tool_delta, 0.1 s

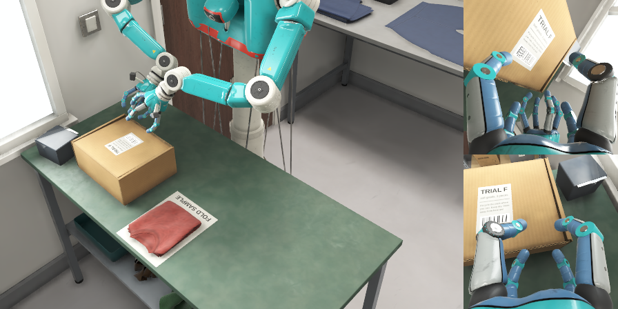R -392 1093 1557, -62 65 -43, -1 54 84, 55, tips 0 -34 123, 34 0 123, 0 35 123, -35 0 123. L -338 1041 1447, -67 74 9, -56 -42 -72, 100, tips 0 57 123, 57 0 123, 0 -57 123, -56 0 123. Base. Camera 1257, -2 64 76, 100 3 0

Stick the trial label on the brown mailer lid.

R477508485504499498499t500500500i500500500m500500500r500500500 L509504461498508488501t500499501i500500500m500500500r500500500 B500500500
